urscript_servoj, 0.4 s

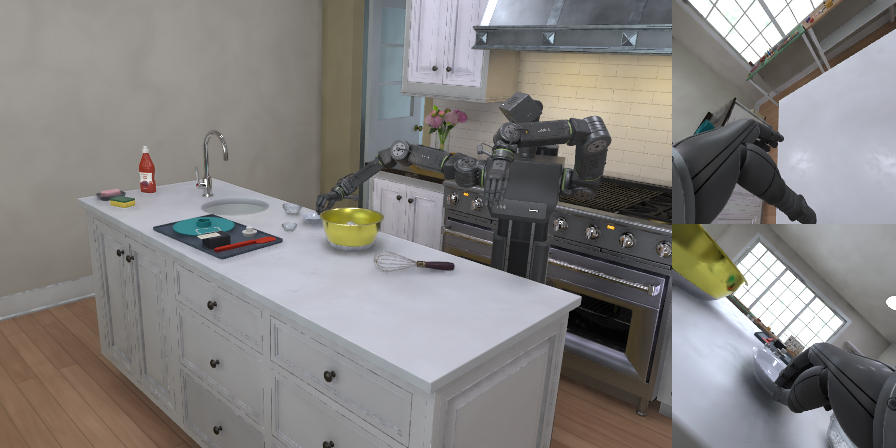R joints 61 113 -125 58 57 58 54, 174 -786 26, 55 -18 -82, 78 -24 58, 0, tips 12 36 104, 17 47 104, 5 49 103, -8 36 47, -18 35 43. L joints 134 6 -116 76 104 -68 65, 571 -34 275, 0 0 -100, -100 0 0, 81, tips 13 10 103, 18 -89 104, 3 -90 105, -11 -90 102, -24 -88 86. Torso joints 701. Base. Camera 2339 239 711, -87 -39 -29, -41 91 2
servoj([1.0618, 1.9802, -2.1873, 1.0054, 0.9897, 1.0169, 0.9435]) # right
rq_move(255) # right
set_thumb([0.012, 0.036, 0.104]) # right
set_index([0.017, 0.047, 0.104]) # right
set_middle([0.005, 0.049, 0.103]) # right
set_ring([-0.008, 0.036, 0.047]) # right
set_little([-0.018, 0.035, 0.043]) # right
servoj([2.3419, 0.1048, -2.0245, 1.3239, 1.8163, -1.1817, 1.1424]) # left
rq_move(0) # left
set_thumb([0.013, 0.010, 0.103]) # left
set_index([0.018, -0.089, 0.104]) # left
set_middle([0.003, -0.090, 0.105]) # left
set_ring([-0.011, -0.090, 0.102]) # left
set_little([-0.024, -0.088, 0.086]) # left
set_torso([0.701])
set_base([0.000, 0.000, 0.0000])

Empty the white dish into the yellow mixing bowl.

servoj([1.0576, 1.9805, -2.1809, 1.0088, 0.9868, 1.0126, 0.9447]) # right
rq_move(229) # right
set_thumb([0.011, 0.030, 0.104]) # right
set_index([0.016, 0.053, 0.105]) # right
set_middle([0.005, 0.054, 0.104]) # right
set_ring([-0.008, 0.035, 0.048]) # right
set_little([-0.018, 0.034, 0.044]) # right
